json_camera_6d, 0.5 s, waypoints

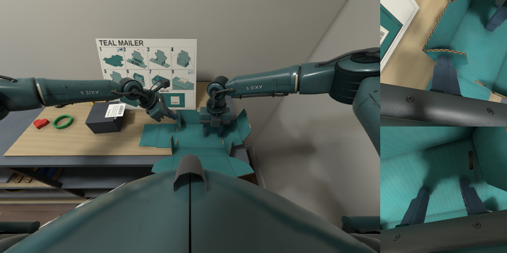R 91 29 596, 0 73 68, 100 2 -1, 50. L -67 -42 600, 58 37 73, 26 76 -59, 0. Base. Head 0 52. Camera 511, 0 -62 -79
{"right": {"position": [0.091, 0.029, 0.596], "rotation": [0.019, -0.682, 0.732, 1.000, 0.015, -0.011], "gripper": 0.050}, "left": {"position": [-0.067, -0.042, 0.600], "rotation": [0.774, -0.532, -0.343, 0.261, 0.762, -0.593], "gripper": 0.000}, "base": [0.000, 0.000, 0.000], "head": [0.000, 0.906]}

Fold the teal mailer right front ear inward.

{"right": {"position": [0.091, 0.038, 0.607], "rotation": [0.018, -0.677, 0.736, 1.000, 0.019, -0.007], "gripper": 0.050}, "left": {"position": [-0.030, -0.046, 0.612], "rotation": [0.773, -0.534, -0.343, 0.259, 0.759, -0.597], "gripper": 0.000}, "base": [0.000, 0.000, 0.000], "head": [0.000, 0.906]}
